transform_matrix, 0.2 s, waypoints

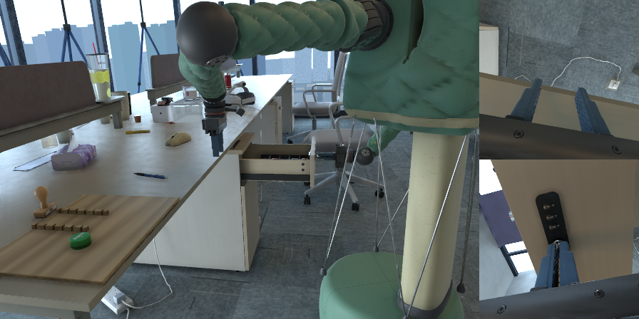R 450 -251 605, 87 49 0, 0 0 -100, 4. L 453 446 804, 0 0 -100, -49 87 0, 47. Base. Camera -412 1295 1140, 64 -71 -29, -75 -66 -5
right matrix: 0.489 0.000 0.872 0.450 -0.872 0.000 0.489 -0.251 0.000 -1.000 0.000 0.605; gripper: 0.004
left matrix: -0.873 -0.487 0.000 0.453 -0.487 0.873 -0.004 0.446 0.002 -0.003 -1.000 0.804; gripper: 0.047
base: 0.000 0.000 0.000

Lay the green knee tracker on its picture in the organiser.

right matrix: 0.487 0.000 0.874 0.449 -0.874 0.002 0.487 -0.250 -0.001 -1.000 0.001 0.605; gripper: 0.000
left matrix: -0.873 -0.488 -0.002 0.430 -0.488 0.873 0.001 0.519 0.002 0.002 -1.000 0.813
